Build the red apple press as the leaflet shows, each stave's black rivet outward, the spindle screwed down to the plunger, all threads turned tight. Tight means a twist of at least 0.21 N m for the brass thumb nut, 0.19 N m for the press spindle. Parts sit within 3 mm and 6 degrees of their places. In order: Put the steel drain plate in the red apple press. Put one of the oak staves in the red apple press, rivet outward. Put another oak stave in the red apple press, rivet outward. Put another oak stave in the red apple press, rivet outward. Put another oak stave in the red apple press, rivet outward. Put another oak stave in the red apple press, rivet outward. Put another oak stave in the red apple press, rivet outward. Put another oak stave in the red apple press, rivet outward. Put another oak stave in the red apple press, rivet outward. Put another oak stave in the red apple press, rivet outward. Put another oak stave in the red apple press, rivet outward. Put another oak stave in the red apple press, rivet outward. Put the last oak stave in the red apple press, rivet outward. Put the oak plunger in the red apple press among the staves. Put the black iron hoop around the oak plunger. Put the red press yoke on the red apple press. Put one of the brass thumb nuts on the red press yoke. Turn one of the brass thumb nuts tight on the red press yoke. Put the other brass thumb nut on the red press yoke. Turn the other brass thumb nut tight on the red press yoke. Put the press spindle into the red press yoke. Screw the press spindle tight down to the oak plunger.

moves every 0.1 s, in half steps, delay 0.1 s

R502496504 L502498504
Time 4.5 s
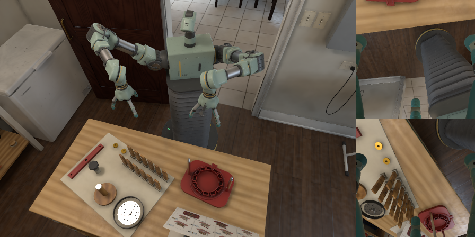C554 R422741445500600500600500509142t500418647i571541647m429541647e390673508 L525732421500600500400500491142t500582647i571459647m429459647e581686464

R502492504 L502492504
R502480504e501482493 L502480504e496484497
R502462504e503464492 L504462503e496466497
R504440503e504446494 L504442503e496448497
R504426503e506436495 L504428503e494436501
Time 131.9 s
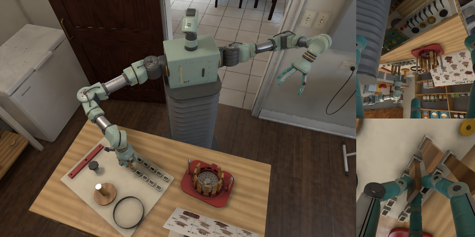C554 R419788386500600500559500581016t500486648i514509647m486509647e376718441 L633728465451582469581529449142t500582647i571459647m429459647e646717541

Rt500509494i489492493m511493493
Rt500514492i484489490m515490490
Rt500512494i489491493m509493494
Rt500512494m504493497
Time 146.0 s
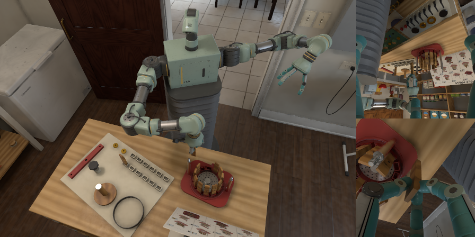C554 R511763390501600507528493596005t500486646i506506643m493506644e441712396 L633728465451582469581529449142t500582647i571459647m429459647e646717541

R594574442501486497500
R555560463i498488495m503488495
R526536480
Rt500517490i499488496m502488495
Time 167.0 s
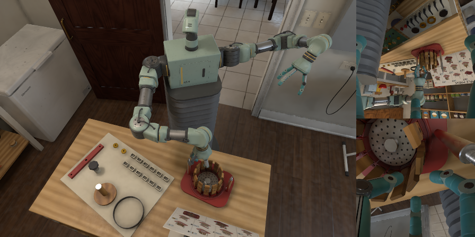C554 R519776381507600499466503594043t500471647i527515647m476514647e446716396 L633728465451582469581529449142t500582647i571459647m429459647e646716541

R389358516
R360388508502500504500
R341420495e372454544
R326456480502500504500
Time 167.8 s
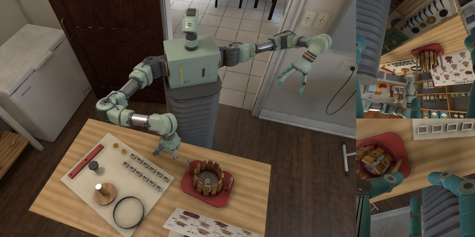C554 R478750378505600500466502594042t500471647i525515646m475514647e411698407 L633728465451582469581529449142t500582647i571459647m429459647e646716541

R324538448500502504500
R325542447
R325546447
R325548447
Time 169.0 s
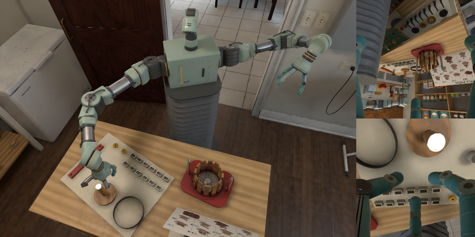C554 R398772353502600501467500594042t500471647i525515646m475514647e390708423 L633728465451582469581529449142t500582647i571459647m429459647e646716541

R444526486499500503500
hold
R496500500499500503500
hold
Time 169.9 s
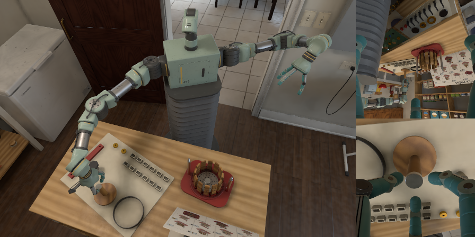C554 R386778349500600500467500594042t500471647i525515646m475514647e393711419 L633728465451582469581529449142t500582647i571459647m429459647e646716542

R503498501
hold
hold
hold
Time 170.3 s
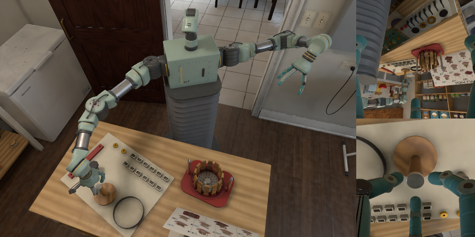C554 R386778349500600500467500594042t500471647i525515646m475514647e394711419 L633728465451582469581529449142t500582647i571459647m429459647e646716541

R501514502
R502532504
R502548504
R502552504
R502538504
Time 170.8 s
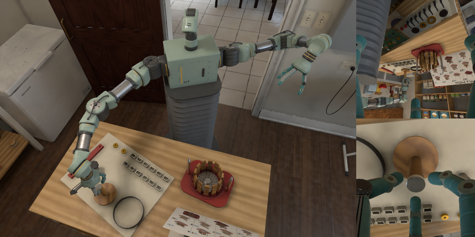C554 R386782349500600500467500594042t500471647i525515646m475514647e394714418 L633728465451582469581529449142t500582647i571459647m429459647e646716541

hold
hold
Rt500505500i497498500m504498500
Ri496497500
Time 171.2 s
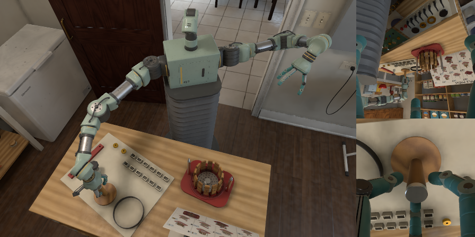C554 R386787349500600500467500594042t500471647i525515646m475514647e394716418 L633728465451582469581529449142t500582647i571459647m429459647e646716541

Rt500506500m504498500
R499498503t500506500i496498500m504498500
Rt500505500i496498500m504498500
Rt500505500i496498500m504497500
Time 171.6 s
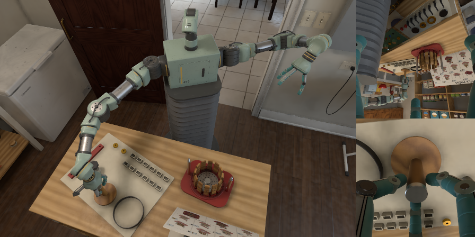C554 R386787349500600500467500594032t500478647i521512646m479512647e394716418 L633728465451582469581529449142t500582647i571459647m429459647e646716542

Rt500500499i496498500m504497500
Rt500505498i495497498m505497498
Rt500514494i485491492m516491492
Rt500522489i475486484m525486483
Rt500524487i472484481m528484480
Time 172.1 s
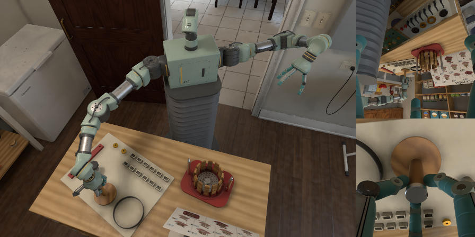C554 R386787349500600500467500594024t500481646i518511646m482510647e394716418 L633728465451582469581529449142t500582647i571459647m429459647e646716542

hold
Rt500522488m527484481
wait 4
R500494504
hold
hold
hold
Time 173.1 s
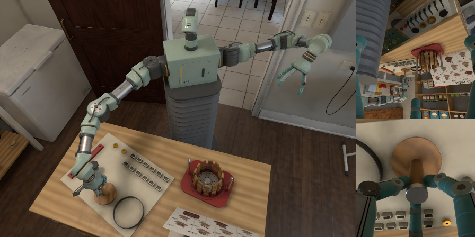C554 R386787349500600500467500594023t500482646i518511646m483510646e394716418 L633728465451582469581529449142t500582647i571459647m429459647e646716542

R521464503
R550434502
R591406499
R625396500
R654396499
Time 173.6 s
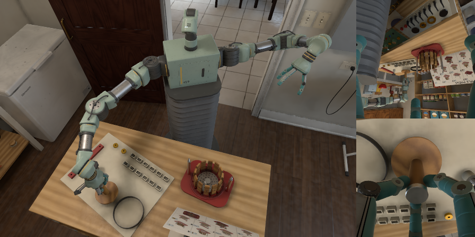C554 R392780349500600500467500594023t500482646i518511646m483510646e393712419 L632728465451582469581529449142t500582647i571459647m429459647e646716542

R667404499
R676414499
R679422499
R682430500
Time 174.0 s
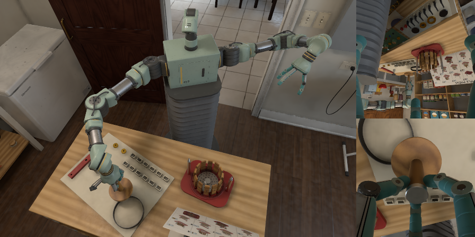C554 R416765348500600500467500594023t500482646i518511646m483510646e397705416 L633728465451582469581529449142t500582647i571459647m429459647e646716542

R683434499
R684440501
R686442500
R685446503
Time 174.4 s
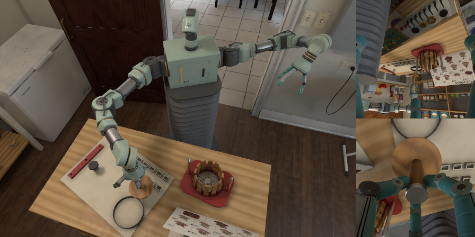C554 R445755347500600500467500594023t500482646i518511646m483510646e409699408 L633728465451582469581529449142t500582647i571459647m429459647e646716542

R686450505
R686454509
R687458516
R687464524
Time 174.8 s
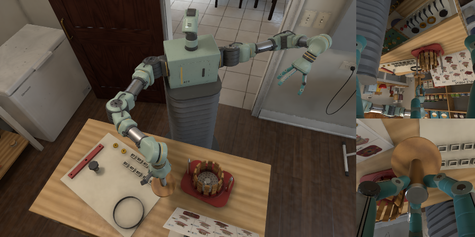C554 R474748347500600500467500594023t500482646i518511646m483510646e428694401 L633728465451582469581529449142t500582647i571459647m429459647e646716542

R685472534
R681486552
R672502570
R650518579
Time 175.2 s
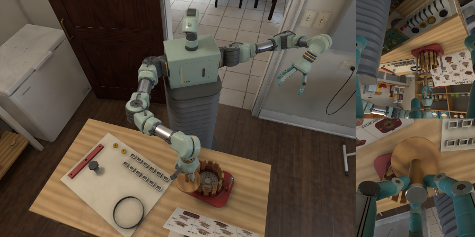C554 R503744351500600500467500594023t500482646i518511646m483510646e450691398 L633728465451582469581529449142t500582647i571459647m429459647e646716542

R623526575m528485481
R579522554
hold
R513502513
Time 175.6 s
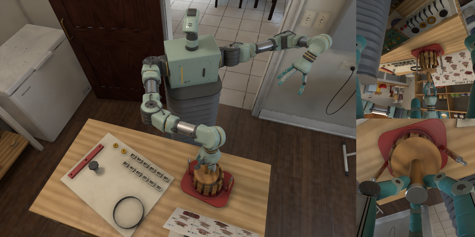C554 R525747362500600500467500594023t500482646i518511646m483510646e463693397 L633728465451582469581529449142t500582647i571459647m429459647e646716542

hold
hold
hold
hold
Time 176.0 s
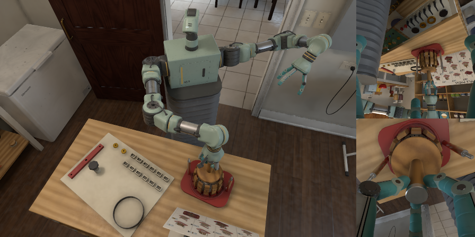C554 R527748364500600500467500594023t500482646i518511646m483510646e464694397 L633728465451582469581529449142t500582647i571459647m429459647e646716542

hold
hold
R495498503
hold
hold
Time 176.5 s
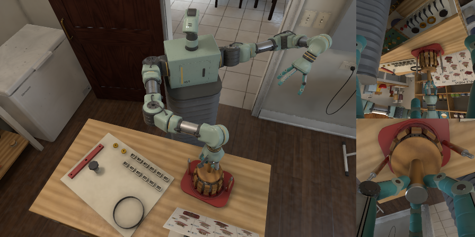C554 R527748364500600500467500594023t500482646i518511646m483510646e464694397 L633728465451582469581529449142t500582647i571459647m429459647e646716542

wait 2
R498500501
R498506501
R498522501
R498540501
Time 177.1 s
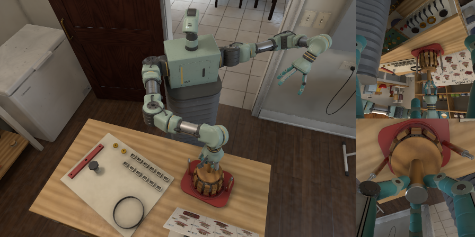C554 R527748363500600500467500594023t500482646i518511646m483510646e464694397 L633728465451582469581529449142t500582647i571459647m429459647e646716542

R496558502
R496568502e499558494
R496576502e504560494
R496578502
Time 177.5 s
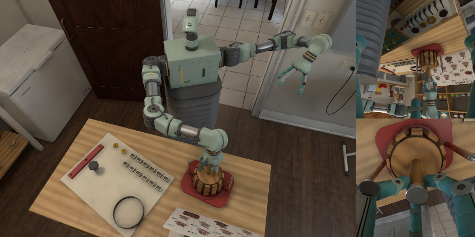C554 R527756363500600500467500594023t500482646i518511646m483510646e464700396 L633728465451582469581529449142t500582647i571459647m429459647e646716542

R497580504
R497578504
R497566504
R496552504t500521489i472484481
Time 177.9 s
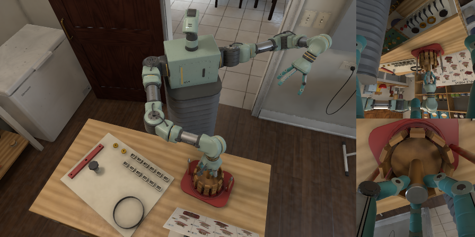C554 R527769363500600500467500594023t500482646i518511646m483510646e464709396 L633728465451582469581529449142t500582647i571459647m429459647e646717541

R497538504
R497530504
R496518502
hold
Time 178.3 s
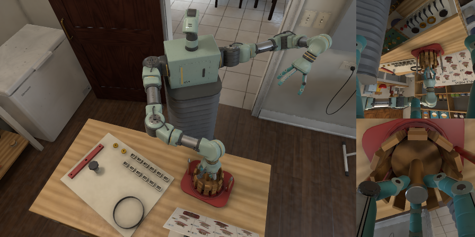C554 R527777363500600500467500594023t500482646i518511646m483510646e464714396 L633728465451582469581529449142t500582647i571459647m429459647e646717541

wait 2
Rt500511495i485492492m515492492
Rt500499500i499500500m501500500
Rt500498500i501501500m499501500
Rt500497500i502501500m498501500
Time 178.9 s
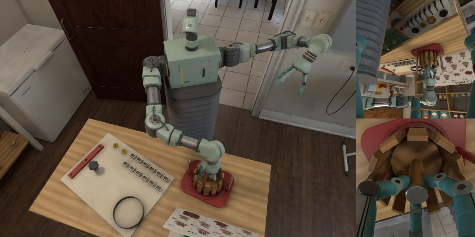C554 R527778363500600500467500594024t500482646i519511646m482511646e464715396 L633728465451582469581529449142t500582647i571459647m429459647e646717541

Rt500497500i503501500m497501500
Rt500493500i506503500m495503500
Rt500493500m494503500
R497498504i503502500m496502500
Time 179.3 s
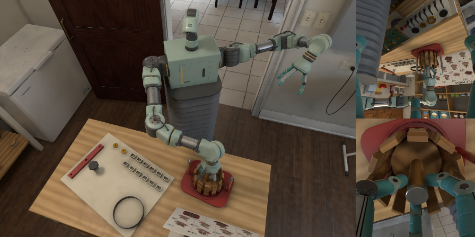C554 R527778363500600500467500594032t500477646i522513646m479512647e464715396 L633728465451582469581529449142t500582647i571459647m429459647e646717541

hold
hold
R496484502
R496460502
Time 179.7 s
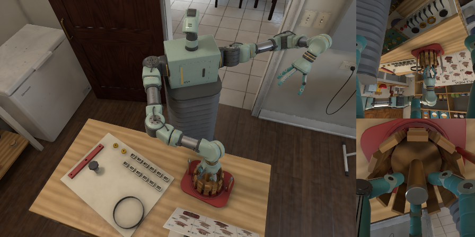C554 R527779363500600500467500594041t500472646i525515646m475514647e464715396 L633728465451582469581529449142t500582647i571459647m429459647e646717541

R498424501
R499388503
R499374503
R497380504
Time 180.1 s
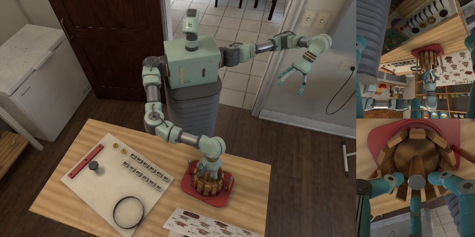C554 R527767363500600500467500594041t500472646i525515646m475514647e463709396 L633728465451582469581529449142t500582647i571459647m429459647e646717541

R497410504
R496444502
R496474502
hold
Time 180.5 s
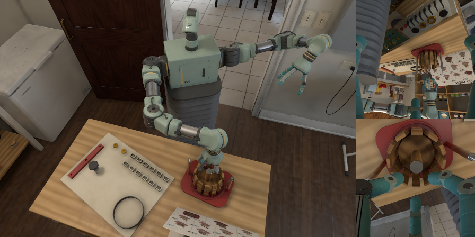C554 R527754363500600500467500594041t500472646i525515646m475514647e464699397 L633728465451582469581529449142t500582647i571459647m429459647e646717541

hold
hold
hold
B500500503
B500500513
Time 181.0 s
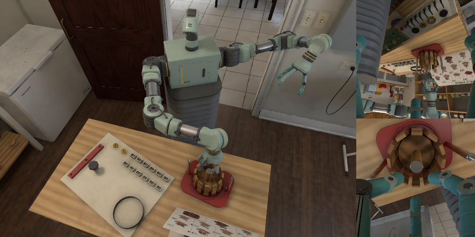C554 R527754363500600500467500594041t500472646i525515646m475514647e464698397 L633728465451582469581529449142t500582647i571459647m429459647e646717541

B501500529
B501501544
B501501557
B501501566
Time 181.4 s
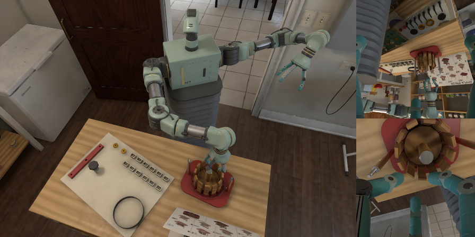C554 R537754365500600500460500592041t500472646i525515646m475514647e472698394 L635728474454582465585529456142t500582647i571459647m429459647e643717551

B501501573
B501501575
B501501575
B501501571
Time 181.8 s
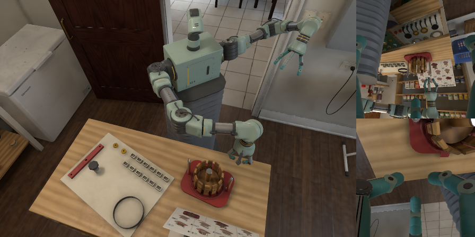C554 R566754374500600500442500582041t500472646i525515646m475514647e496698389 L640728500462582457592529474142t500582647i571459647m429459647e632717578

B501501564
B501500553
B501500539
B501500524
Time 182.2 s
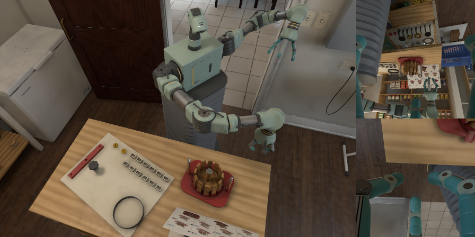C554 R590754387500600500428500570041t500472646i525515646m475514647e519698389 L639728525470582450595529491142t500582647i571459647m429459647e617717599

hold
hold
hold
hold
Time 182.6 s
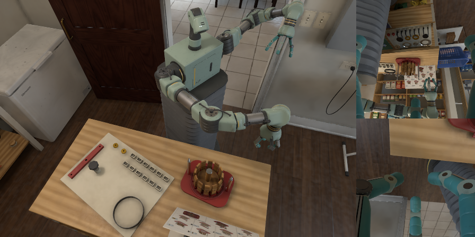C554 R595754390500600500425500566041t500472646i525515646m475514647e524698389 L639728530473582449596529495142t500582647i571459647m429459647e613717604

hold
R461502488t500497500i502501500m498501500
R421508473t500489500i509505500m491505500
R376518455t500481500i516509500m484509500
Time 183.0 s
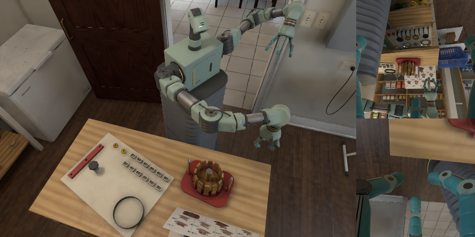C554 R594754390500600500425500566042t500471646i525515646m475514647e523698389 L639728530472582449596529495142t500582647i571459647m429459647e613717604

R349524444t500475500i522512500m478513500
R333526441t500480500i519511500m481511500
R328528439i512507500
R329528441t500495500
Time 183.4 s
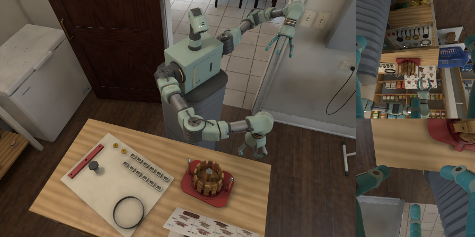C554 R574757382501600500425501566088t500447647i545526647m455526647e503700378 L638728530472582449596529495142t500582647i571459647m429459647e613717604

R330530442501498502500
R329532441
R328532439
R329534436
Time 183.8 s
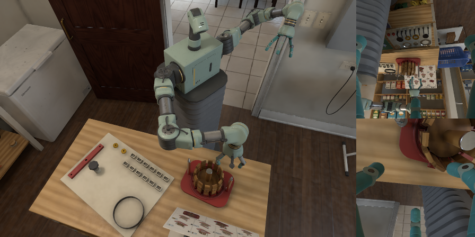C554 R548762372500600500425500566099t500442647i550529647m450529647e477703372 L639728530472582449596529495142t500582647i571459647m429459647e613717604

R329534436
R330536438
R332536437500498500500
R333538436
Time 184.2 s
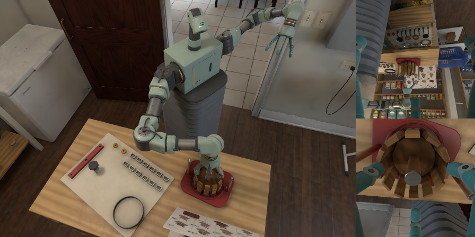C554 R522768362500600500425500566100t500442647i550529647m450529647e452706374 L638728530472582449596529495142t500582647i571459647m429459647e613717604

R333542436
R333546436
R333550436
R334552438
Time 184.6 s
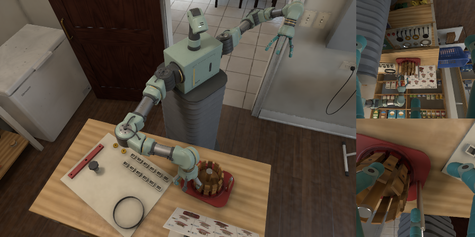C554 R497774352500600500424500565100t500442647i550529647m450529647e432709381 L638728530472582449596529495142t500582647i571459647m429459647e613716603

R335554440
R335556444
R334558447498498501500
R334558447
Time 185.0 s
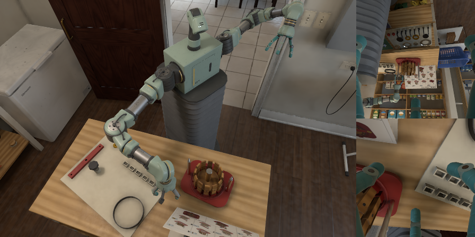C554 R472783342501600501424500565100t500442647i550529647m450529647e420712388 L638728530472582449596529495142t500582647i571459647m429459647e613716603

R335560449
R335560449
R336562450
R343564451
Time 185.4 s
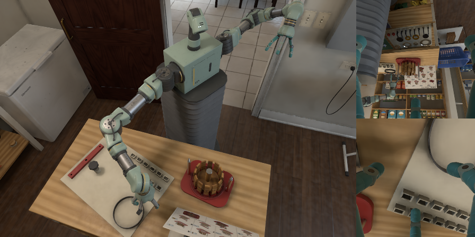C554 R447793334500600501424500564100t500442647i550529647m450529647e414715393 L638728530472582449596529495142t500582647i571459647m429459647e613716603

R359562457
R400544470
R442524482
hold
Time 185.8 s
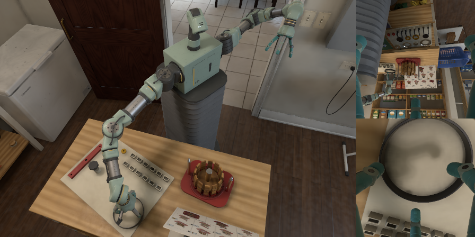C554 R424803327500600501424500565100t500442647i550529647m450529647e416718391 L638728530473582449596529495142t500582647i571459647m429459647e613716603

hold
hold
hold
hold
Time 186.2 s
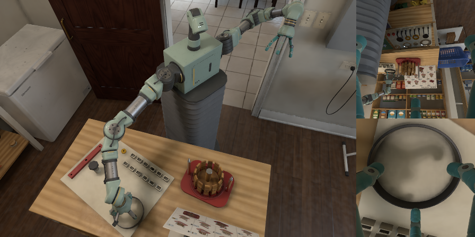C554 R421804326500600500424500564100t500442647i550529647m450529647e416719391 L638728530472582449596529495142t500582647i571459647m429459647e613716603

hold
R504498503
hold
R504498503
hold
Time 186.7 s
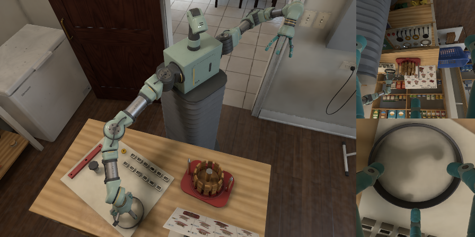C554 R422804326500600500424500565100t500442647i550529647m450529647e416719391 L638728530473582449596529495142t500582647i571459647m429459647e613716603

R501496502
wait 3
Rt500498500i502501500m499501500
Rt500487499i512507499m489506499
Rt500469494i528516494m473516494
Rt500457485i538522486m462522486
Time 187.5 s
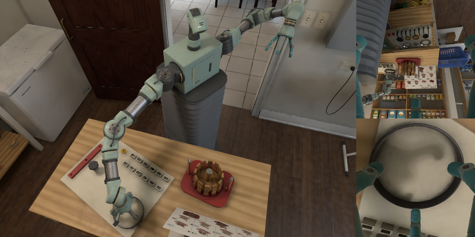C554 R422804326500600500424500565105t500439647i552530647m448530647e416719391 L638728530472582449596529495142t500582647i571459647m429459647e613716603

Rt500462482i535520482m465520482
hold
Rt500489492
Rt500493494
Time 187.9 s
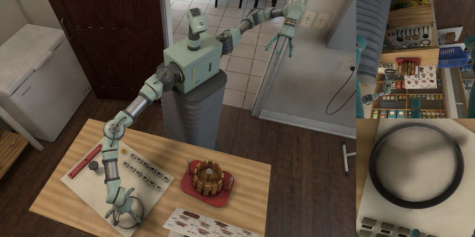C554 R422804326500600500424500565142t500398634i592553632m409553632e416719391 L638728530472582449596529495142t500582647i571459647m429459647e613716603

Rt500498497
Rt500500499
R499504503t500507505i493496504m507496504
R498520501t500512510i488493509m510494508
R498536501t500512510m507496505
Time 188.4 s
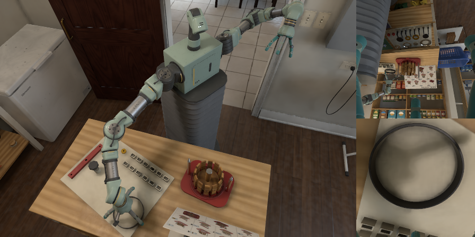C554 R422804326500600500424500565142t500392628i593554630m409553632e416719391 L638728530472582449596529495142t500582647i571459647m429459647e613716603

R499546498t500505504i495497503m504498503
R497544499i498499501m502499501
R499530498t500504502i493496504m508495505
R498516501t500501500i500501500m501499501
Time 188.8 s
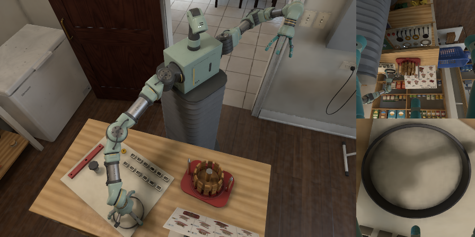C554 R422810325500600500424500565142t500402636i583548637m416548637e419722389 L638728530473582449596529495142t500582647i571459647m429459647e613716603

Rt500506503i493496504m508496504
Rt500503503i499499502m502499502
Rt500502502
Rt500501502i500500501
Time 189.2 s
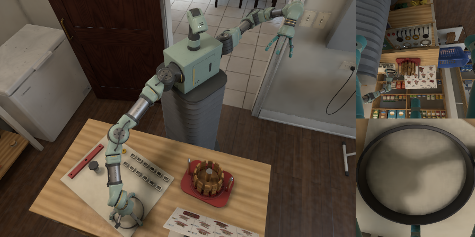C554 R422812325500600500424500565142t500407639i578545640m422545641e420723389 L638728530472582449596529495142t500582647i571459647m429459647e613716603

Rt500504503i497498503m502499502
Ri496498503m503498502
Rt500505503i496498503m503498502
Rt500505503i499499501m503498503
